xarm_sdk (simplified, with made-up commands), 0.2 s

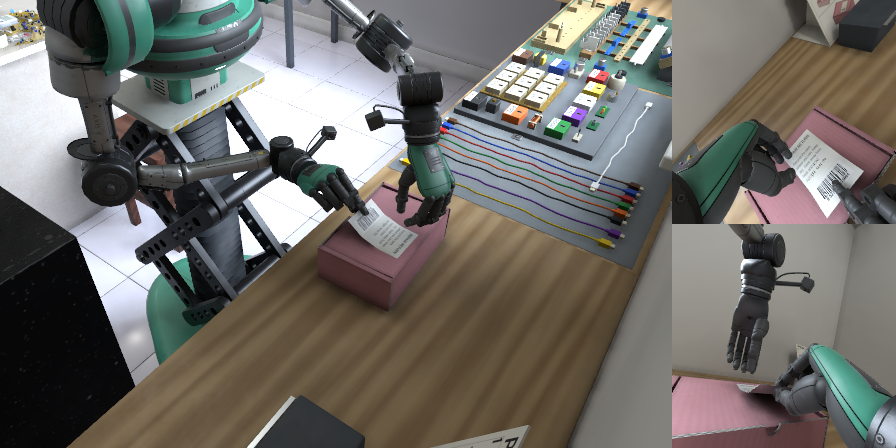R 434 -22 870, 86 -5 -50, 44 -40 80, 0, tips 16 40 123, 20 49 125, 6 45 63, -10 43 56, -22 42 51. L 511 11 883, -29 -4 -96, -91 31 27, 13, tips 15 -33 124, 21 -61 126, 4 -61 125, -13 -61 121, -28 -63 109. Base. Camera 846 -684 1535, -43 61 -67, 81 59 2
right.set_servo_cartesian([433.5, -21.9, 870.3, 122.0, -19.1, 75.2])
right.set_gripper_position(0)
right.move_thumb(16.1, 39.6, 123.5)
right.move_index(19.8, 48.9, 125.1)
right.move_middle(6.3, 45.4, 62.7)
right.move_ring(-10.0, 43.1, 56.1)
right.move_little(-21.9, 41.8, 51.0)
left.set_servo_cartesian([510.6, 11.0, 883.2, 164.4, -7.4, -106.5])
left.set_gripper_position(117)
left.move_thumb(15.1, -32.6, 124.1)
left.move_index(20.9, -60.7, 125.8)
left.move_middle(3.8, -60.8, 125.1)
left.move_ring(-12.6, -61.1, 121.4)
left.move_little(-27.7, -63.5, 109.1)
base.move(0.0, 0.0, 0.0)

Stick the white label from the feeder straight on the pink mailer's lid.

right.set_servo_cartesian([431.7, -21.6, 867.3, 122.2, -19.1, 75.2])
right.move_thumb(21.6, 51.8, 119.3)
right.move_index(19.5, 36.3, 119.9)
right.move_middle(6.3, 44.6, 63.2)
right.move_ring(-10.1, 42.9, 55.9)
right.move_little(-21.5, 41.8, 50.9)
left.set_servo_cartesian([509.1, 4.2, 882.7, 164.2, -7.2, -104.9])
left.set_gripper_position(114)
left.move_thumb(15.4, -33.2, 124.0)
left.move_index(20.9, -60.9, 125.8)
left.move_middle(3.8, -60.1, 125.1)
left.move_ring(-12.7, -61.0, 121.4)
left.move_little(-27.7, -64.1, 108.9)
base.move(0.0, -0.1, 0.0)
